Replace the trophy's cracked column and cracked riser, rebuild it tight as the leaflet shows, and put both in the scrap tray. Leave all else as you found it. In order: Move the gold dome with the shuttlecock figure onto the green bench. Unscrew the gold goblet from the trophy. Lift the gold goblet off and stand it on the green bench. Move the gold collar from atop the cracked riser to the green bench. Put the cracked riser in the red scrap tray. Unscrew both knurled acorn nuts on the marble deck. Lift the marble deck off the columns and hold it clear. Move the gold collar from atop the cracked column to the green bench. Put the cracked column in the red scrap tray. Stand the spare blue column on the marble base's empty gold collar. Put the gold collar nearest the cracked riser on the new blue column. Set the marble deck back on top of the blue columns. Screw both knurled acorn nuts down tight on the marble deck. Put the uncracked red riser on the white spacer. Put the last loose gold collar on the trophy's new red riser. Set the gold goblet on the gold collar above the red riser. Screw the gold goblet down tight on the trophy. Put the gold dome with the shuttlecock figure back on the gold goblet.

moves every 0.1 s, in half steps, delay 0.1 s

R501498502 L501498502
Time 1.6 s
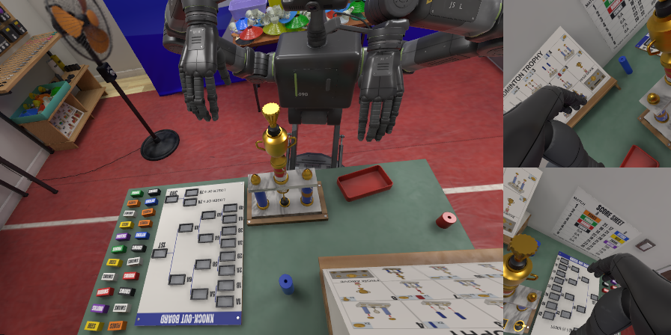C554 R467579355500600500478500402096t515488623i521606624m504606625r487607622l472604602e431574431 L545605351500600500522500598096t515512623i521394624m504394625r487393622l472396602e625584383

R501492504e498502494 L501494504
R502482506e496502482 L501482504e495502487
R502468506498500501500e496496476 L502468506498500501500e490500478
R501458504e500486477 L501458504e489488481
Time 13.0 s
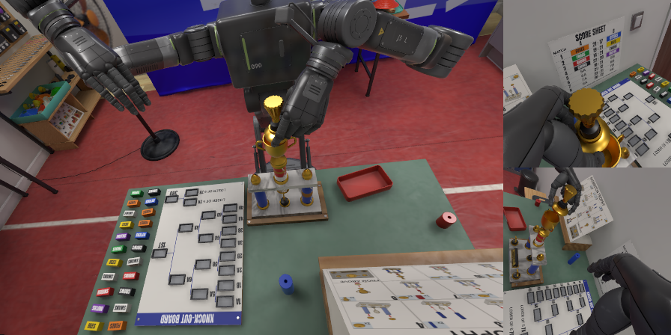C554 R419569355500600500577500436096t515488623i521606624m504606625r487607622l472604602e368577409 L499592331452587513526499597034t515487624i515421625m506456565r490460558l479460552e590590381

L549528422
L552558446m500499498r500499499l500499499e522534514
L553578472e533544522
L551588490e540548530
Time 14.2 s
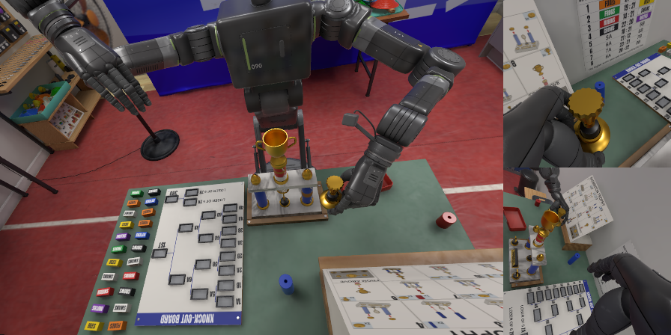C554 R419569355500600500577500436096t515488623i521606624m504606625r487607622l472604602e368577409 L528644318452587513526500597034t515487624i515421625m506455562r490458556l478458551e605615397

L546594497e511528525
L546592495e507530523
L546592497
L546592497
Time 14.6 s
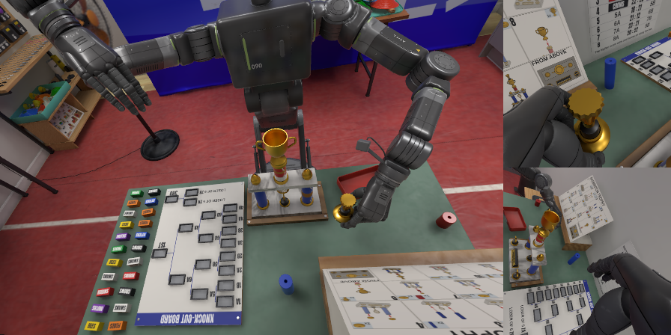C554 R419569355500600500577500436096t515488623i521606624m504606625r487607622l472604602e368577409 L539668317452586513526499597034t515487624i515421625m506455562r490458556l478458551e607622402

L542590497
L536588498
L526578499
L514562500
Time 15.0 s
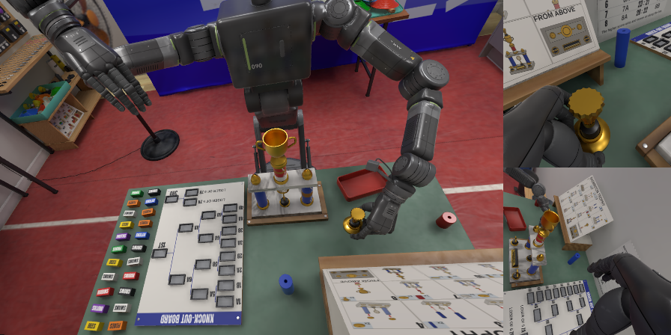C554 R419569355500600500577500436096t515488623i521606624m504606625r487607622l472604602e368577409 L545684316451586513526499597034t515487624i515421625m506455562r490458556l478458551e604630404

L504540502
L500516502
hold
hold
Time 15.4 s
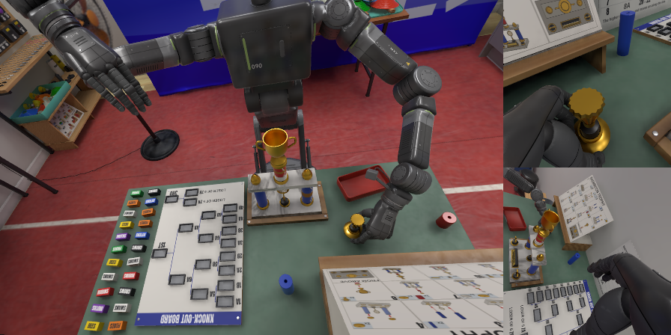C554 R419569355500600500577500436096t515488623i521606624m504606625r487607622l472604602e368577409 L545690316451586513526500597034t515487624i515421625m506455562r490458556l478458551e603633404

hold
hold
L502496500
L500496500
hold
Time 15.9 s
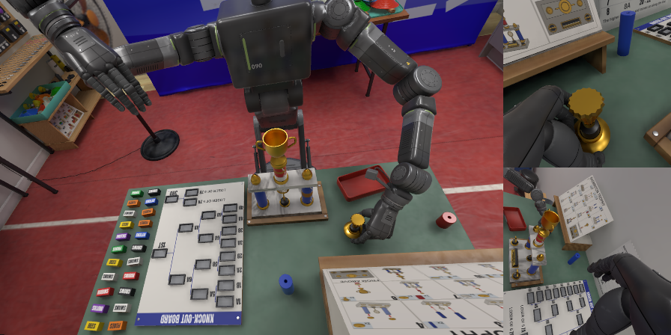C554 R419569355500600500577500436096t515488623i521606624m504606625r487607622l472604602e368577409 L545690316452587513525500597034t515487624i515421625m506455562r490458556l478458551e603632404

hold
hold
L502498502
L502502500
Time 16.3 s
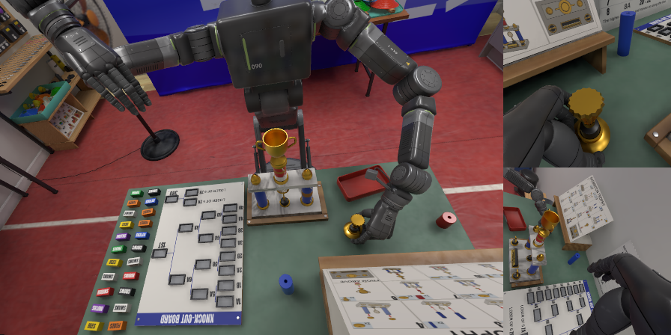C554 R419569355500600500577500436096t515488623i521606624m504606625r487607622l472604602e368577409 L545690316452587513525500597034t515487624i515421625m506455562r490458556l478458551e603632404

L500508502
L500510502
L500508502500500502500
hold
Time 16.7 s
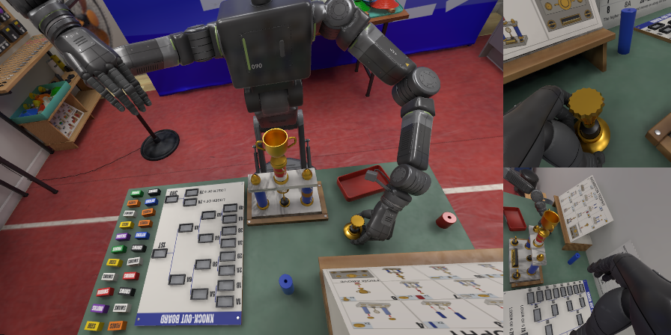C554 R419569355500600500577500436096t515488623i521606624m504606625r487607622l472604602e368577409 L546692315452586513525500597034t515487624i515421625m506455562r490458556l478458551e602634404

hold
Lt502479497i502520497r500499500
Lt501491499i501509499
Lt500501500i500499500r500501500
Lt500501500i500499500r500501500
Lt500502500i500499500
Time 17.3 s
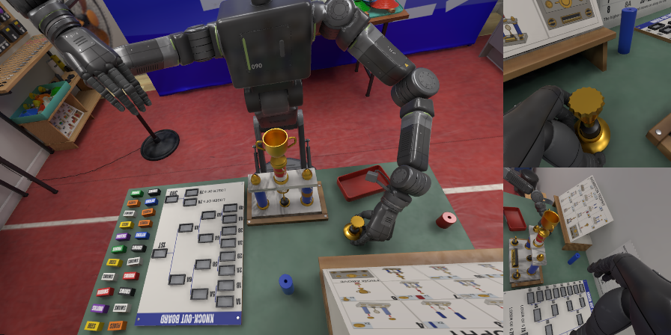C554 R419569355500600500577500436096t515488623i521606624m504606625r487607622l472604602e368577409 L545692316451586513525500597038t515490624i515418625m506455562r490458556l478458550e601634404

Lt500502500i500498500
L500498502t500504500i500496500m500500501l500500501
Lt500508500i500491500m500501505r500501504l500501503
Lm500502507
Lm500502507r500501507l501502505
Lm500500506l501501503
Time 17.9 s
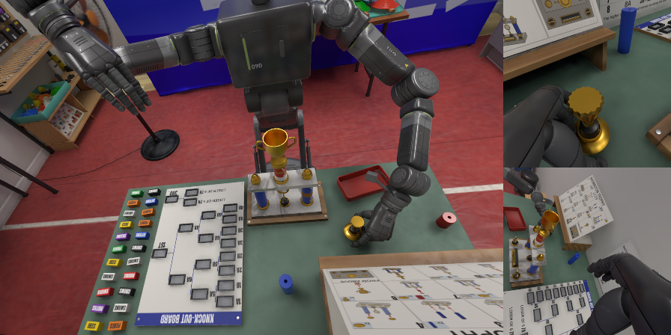C554 R419569355500600500577500436096t515488623i521606624m504606625r487607622l472604602e369577409 L545692316451586513525500597049t515497624i515409625m506457569r490460561l478460554e601634404

Lm500499504r500500504l501502503
Lm500499503r500500502l501501503
Lr500500502
hold
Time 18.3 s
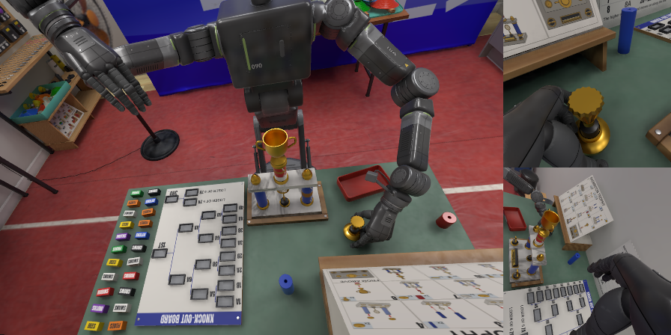C554 R419569355500600500577500436096t515488623i521606624m504606625r487607622l472604602e369577409 L545692316451586513525500597050t515498624i515409625m506456574r490460566l479461559e601634404

Ll500500501
hold
L502496502t500501500i500499500
L510482499t500507500i500493500
L522460495t500512499i500488499e516476496
L530444495t500512498i500488498
L536438494
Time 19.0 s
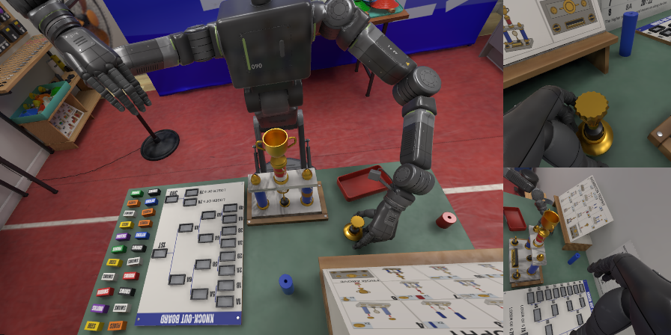C554 R419569355500600500577500436096t515488623i521606624m504606625r487607622l472604602e369577409 L548687315451586513525500597065t515507624i515399625m506456574r490460566l479461559e604630404

L535436492
L536432494t500501500
L523424507502500498500
L511414521501500494500
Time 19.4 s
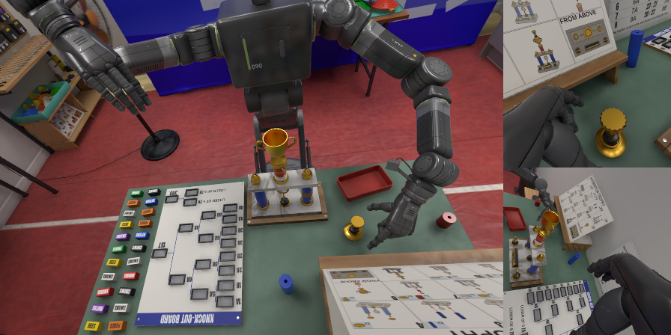C554 R419569355500600500577500436096t515488623i521606624m504606625r487607622l472604602e369577409 L556674313451586513525499597072t515512623i515394623m506456574r490460566l479461559e609624405

L496404537501498490500
L485404548501498490500
L482402550501498490500e531448521
L482404550501498490500
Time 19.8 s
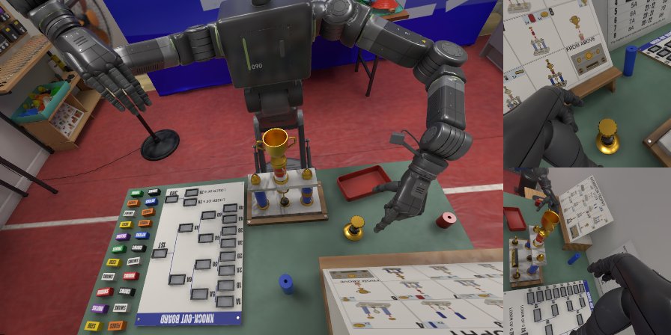C554 R419568355500600500577500436096t515488623i521606624m504606625r487607622l472604602e369577409 L554651322458590513523497597072t515512623i515394623m506456574r490460566l479461559e616613410

L480402551501498488500
L480402551501498488500
L482402550503498490500
L482402552503498490500
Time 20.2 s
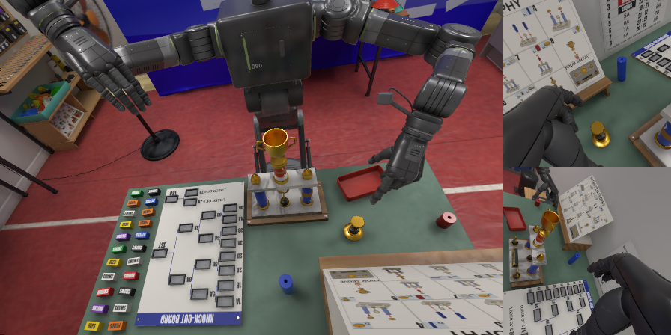C554 R419569355500600500577500436096t515488623i521606624m504606625r487607622l472604602e369577409 L551634331465593512521496598072t515512623i515394623m506456574r490460566l479461559e619605411

L480402553501498488500
L480402551501498488500
L480402551501498490500e492454481
L480400551503498490500
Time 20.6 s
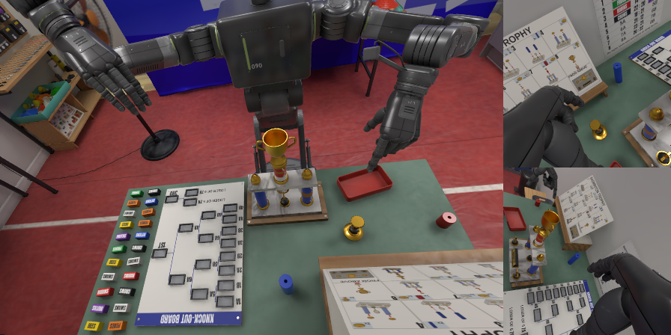C554 R419569355500600500577500436096t515488623i521606624m504606625r487607622l472604602e369577409 L547613342472595511518494598072t515512623i515394623m506456574r490460566l479461559e619596409

L478404551503498488500
L472404550500498486500
L450420538502498486500
L422438525502498486500
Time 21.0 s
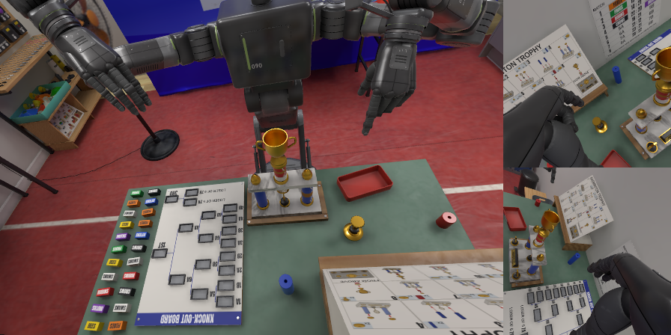C554 R419569355500600500577500436096t515488623i521606624m504606625r487607622l472604602e369577409 L542593352481598511515492599072t515512623i515394623m506456574r490460566l479461559e612585400

L404468505502498486500e421446427
L396498488502498486500e418442439
L395518480503498488500e415452445
L399524478501496490500e411468448
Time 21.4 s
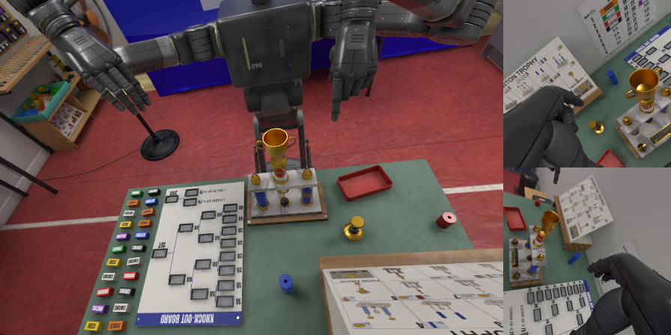C554 R419569355500600500577500436096t515488623i521606624m504606625r487607622l472604602e369577409 L522589352492599513512488599072t515512623i515394623m506456574r490460566l479461559e595574387

L401524477501498490500
L405524477501498490500
L421520481499498492500
L444516488499498494500
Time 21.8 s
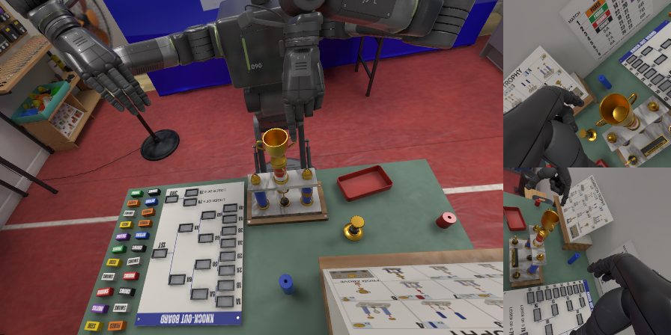C554 R419569355500600500577500436096t515488623i521606624m504606625r487607622l472604602e369577409 L501594347500599514509486599072t515512623i515394623m506456574r490460566l479461559e575570377

R504496504 L477516497
L508522501
L529524507
L534524512
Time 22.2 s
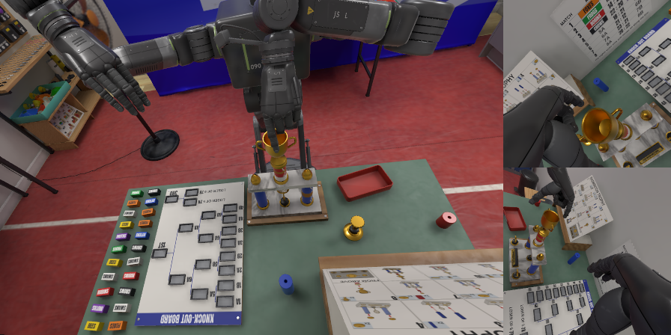C554 R419569355500600500577500436096t515488623i521606624m504606625r487607622l472604602e369577409 L497599345502599514508486599072t515512623i515394623m506456574r490460566l479461559e574573376

L535518520
L532512531
L527506539e530500513
L519502544e524484515
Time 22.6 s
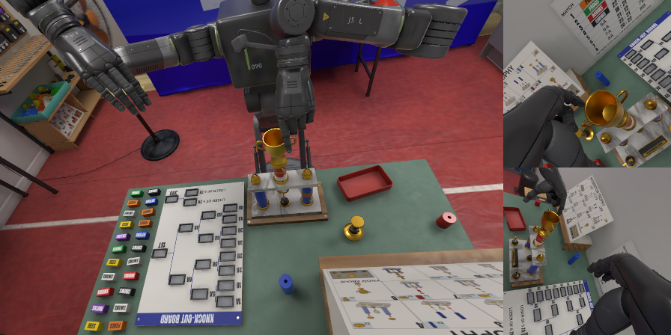C554 R419569355500600500577500436096t515488623i521606624m504606625r487607622l472604602e369577409 L504603350501599514508486599072t515512623i515394623m506456574r490460566l479461559e581575379

L508498547e516470516
L496498549e503472510
L483498544
L472498539i501503501e475476497
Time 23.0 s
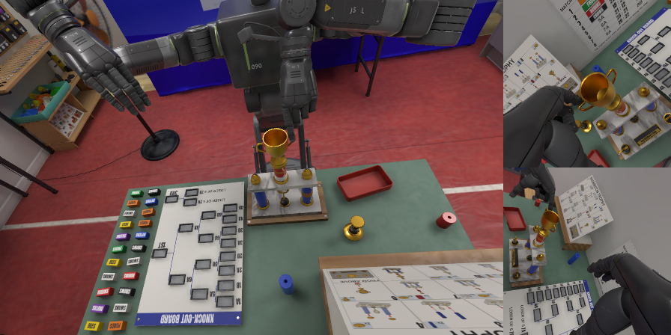C554 R419568355500600500577500436096t515488623i521606624m504606625r487607622l472604602e369577409 L503603360501599514508486599073t515512623i514392623m506456574r490460566l479461559e582570381

L461498531e468466498
L454498521i503502501e459468495
L451496508
L451498496i503498500
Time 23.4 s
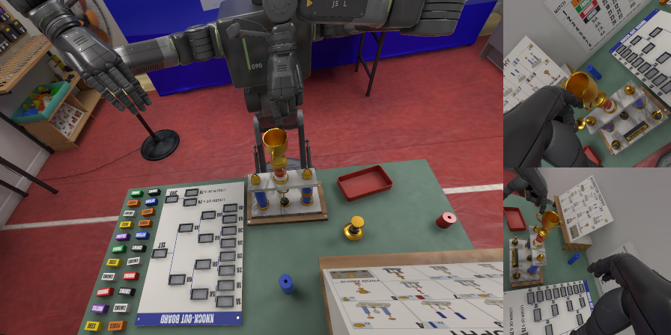C554 R419568355500600500577500436096t515488623i521606624m504606625r487607622l472604602e369577409 L496603365501599514508486599070t515512623i514397624m506456574r490460566l479461559e574564379

L456498483
L463498476i502498499
L480498482
L495498493i501500500
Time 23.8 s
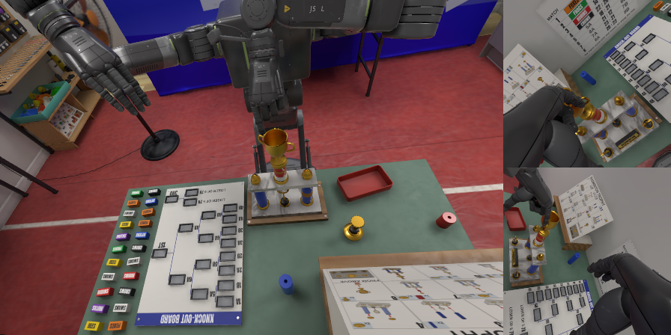C554 R419569354500600500577500436096t515488623i521606624m504606625r487607622l472604602e369577409 L486603361502599514508485599070t515512623i516397624m506456574r490460566l479461559e567564377

Li501501500
Li501502501
hold
Li499497500
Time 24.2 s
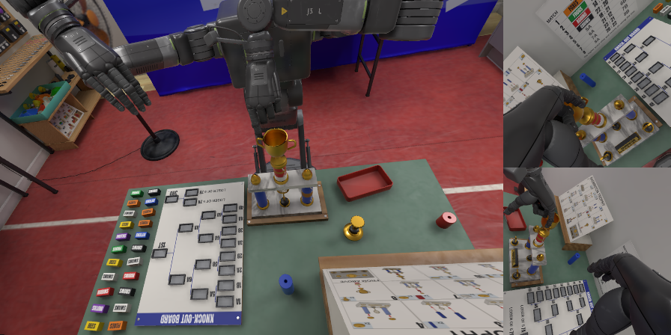C554 R419568355500600500577500436096t515488623i521606624m504606625r487607622l472604602e369577409 L486603360501599514508486599070t515512623i517399625m506456574r490460566l479461559e567564377

L502498504i498496499
hold
Li499497499
hold
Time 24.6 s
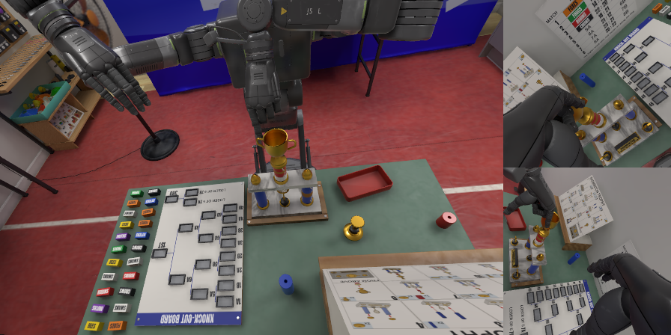C554 R419569355500600500577500436096t515488623i521606624m504606625r487607622l472604602e369577409 L486603361501599514508486599070t515512623i515397625m506456574r490460566l479461559e567564377

hold
hold
hold
L496498484i500497499
L492498465
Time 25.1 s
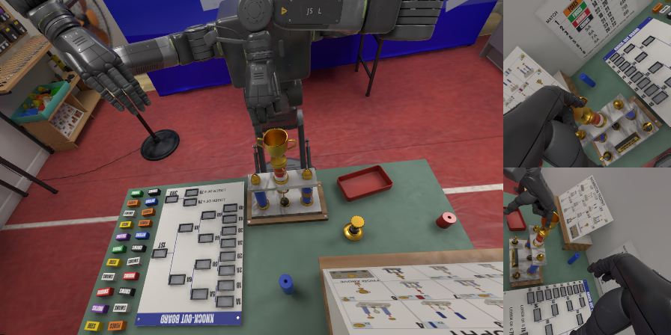C554 R419569355500600500577500436096t515488623i521606624m504606625r487607622l472604602e369577409 L486603360501599514508486599071t515512623i515396624m506456574r490460566l479461559e566564377

L497498456
L509498455i501497499
L521498459i501497499
L532498466i500497499
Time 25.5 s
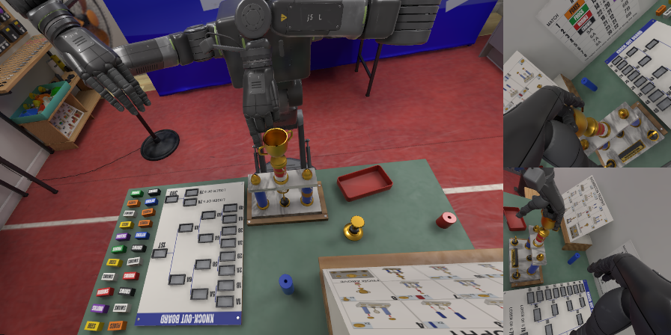C554 R419569355500600500577500436096t515488623i521606624m504606625r487607622l472604602e369577409 L486603351501599514508485599071t515512623i516395624m506456574r490460566l479461559e567566376

L543498475i500497499
L548498482
L550498496i499497499e542502513
L551498506e544498517
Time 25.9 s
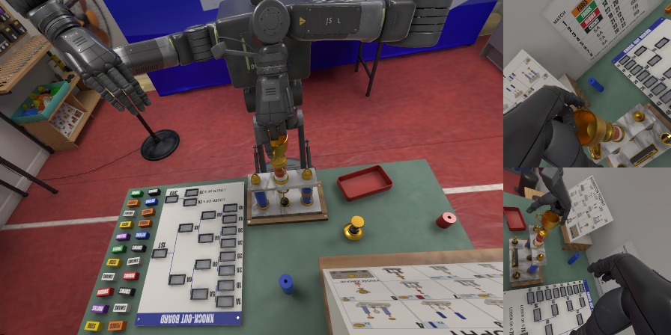C554 R419569355500600500577500436096t515488623i521606624m504606625r487607622l472604602e369577409 L496603346501599514509486599072t515512623i516393623m506456574r490460566l479461559e574567378

L548498518
L542498529
L533498538i498500500
L523496544i498501500
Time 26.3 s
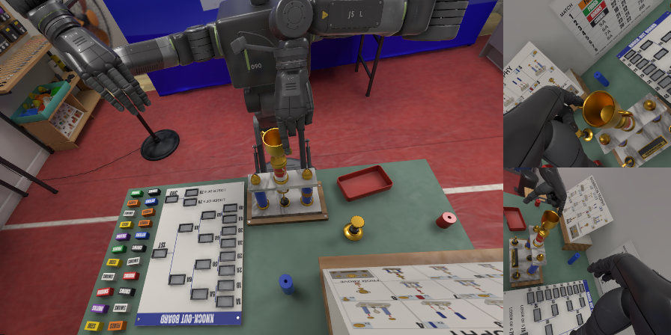C554 R419568355500600500577500436096t515488623i521606624m504606625r487607622l472604602e369577409 L504603351501599514509486599073t515512623i516392623m506456574r490460566l479461559e583568382

L512496547
L498498549i499503501
L485498546
L475498541i500504501
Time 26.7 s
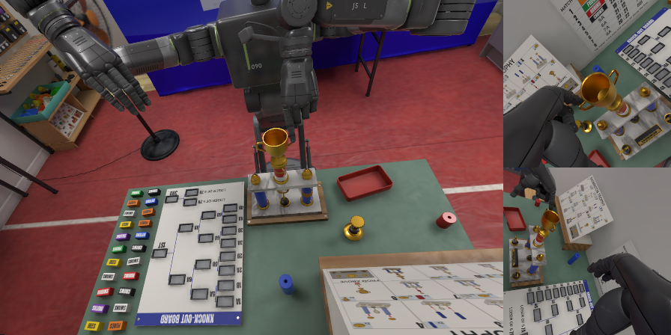C554 R419568355500600500577500436096t515488623i521606624m504606625r487607622l472604602e369577409 L505603359501599514508486599073t515512623i514392622m506456574r490460566l479461559e584566382

L464498534i501504501
L457498525i502503501
L453498512i503501501
L452498500
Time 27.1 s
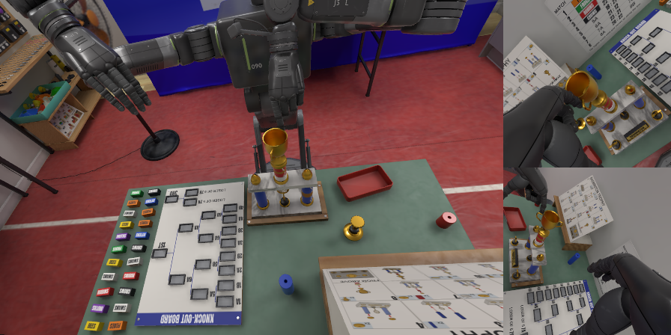C554 R419568355500600500577500436096t515488623i521606624m504606625r487607622l472604602e369577409 L497603365501599514508486599071t515512623i513397624m506456574r490460566l479461559e575564380

L454498487i502499500
L461498476i502497499
L470498469i502498499e471496493
L479498462
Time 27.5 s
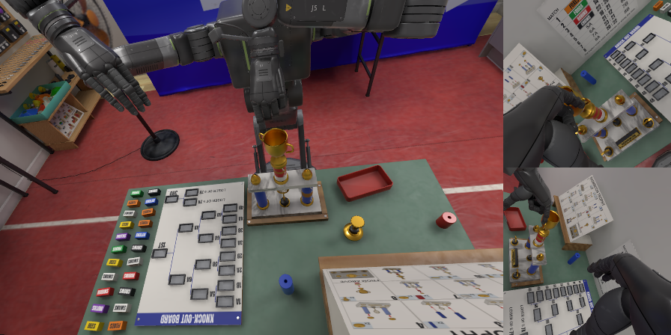C554 R419569355500600500577500436096t515488623i521606624m504606625r487607622l472604602e369577409 L487603361502599515508485599070t515512623i515397624m506456574r490460566l479461559e567563377

L493496459i501500500
L505498457i501500500
L517498458i501501501
L528498461i500501501
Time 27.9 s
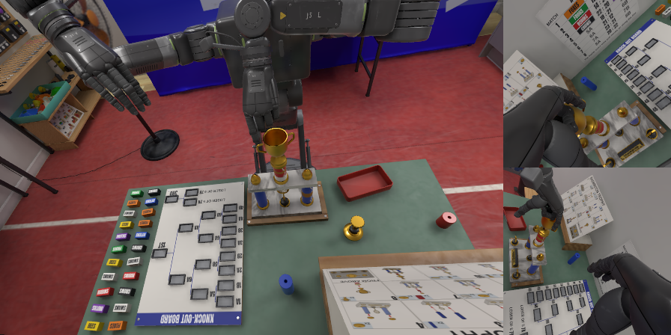C554 R419569355500600500577500436096t515488623i521606624m504606625r487607622l472604602e369577409 L485603352502599515508485599069t515512623i517400625m506456574r490460566l479461559e566565377

L537498470i500502500
L546498479i499501500
L551498490
L553498502i498500500
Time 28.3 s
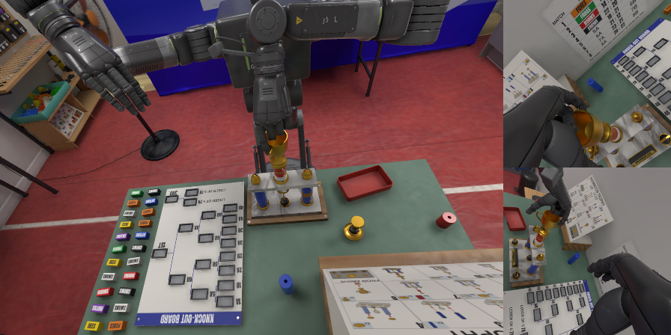C554 R419569355500600500577500436096t515488623i521606624m504606625r487607622l472604602e369577409 L493603346501599514509486599067t515512623i517403626m506456574r490460566l479461559e573567378

L550498514
L545498525i498501500e541494519
L536498534e534494518
L527496541
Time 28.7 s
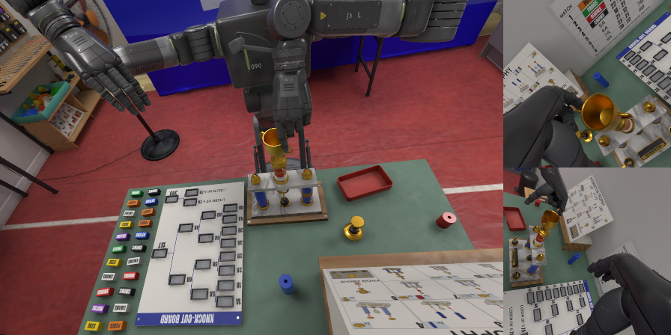C554 R419569355500600500577500436096t515488623i521606624m504606625r487607622l472604602e369577409 L503603349501599514508486599068t515512623i516402626m506456574r490460566l479461559e582567382

L516496547i499502500
L506498550
L491498547i499503501
L481498543i500504501
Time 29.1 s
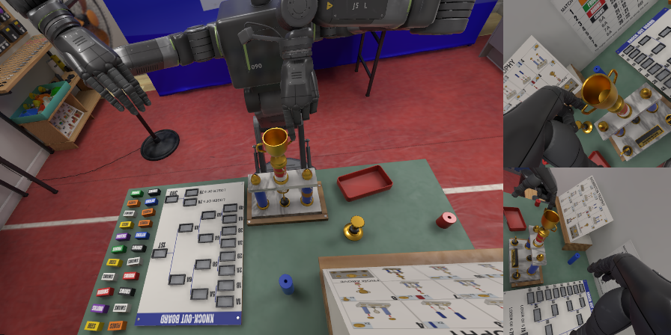C554 R419568355500600500577500436096t515488623i521606624m504606625r487607622l472604602e369577409 L505603358501599514508486599068t515512623i515402625m506456574r490460566l479461559e584566383

L468498538
L459498529i501504501
L456498517
L454498505
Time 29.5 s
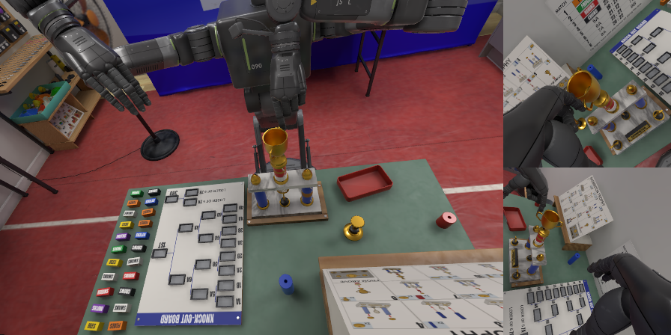C554 R419569355500600500577500436096t515488623i521606624m504606625r487607622l472604602e369577409 L496603365501599514508486599067t515512623i514405626m506456574r490460566l479461559e577564380

L455498493i502501500
L458498483
L465498474i502499500
L474498469
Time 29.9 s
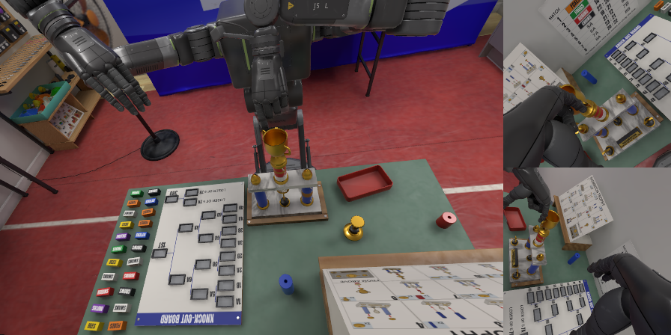C554 R419569355500600500577500436096t515488623i521606624m504606625r487607622l472604602e369577409 L487603361502599514508486599066t515512623i516407626m506456574r490460566l479461559e567563378

L488498479i501498500
hold
L504498502i500498500
hold
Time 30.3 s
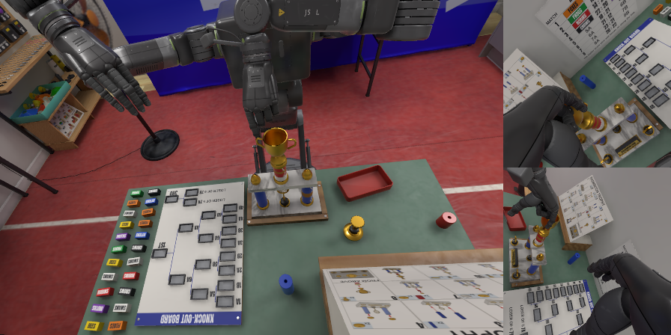C554 R419569355500600500577500436096t515488623i521606624m504606625r487607622l472604602e369577409 L485603358501599514508486599066t515512623i516406626m506456574r490460566l479461559e566563377

Li500497499
hold
Li499496499
L502498498
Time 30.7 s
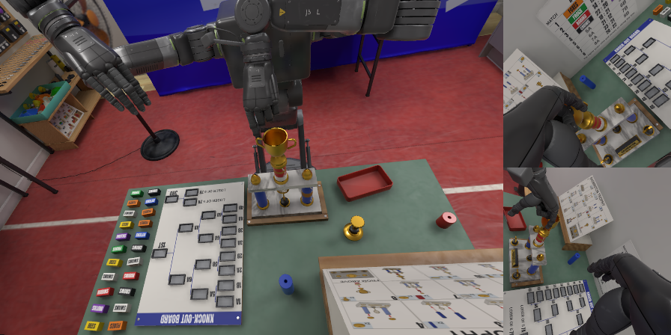C554 R419568355500600500577500436096t515488623i521606624m504606625r487607622l472604602e369577409 L485603358501599514508486599066t515512623i516405626m506456574r490460566l479461559e566563377

L502498480e498496500
L504498463
L513498458
L523498459i499497499
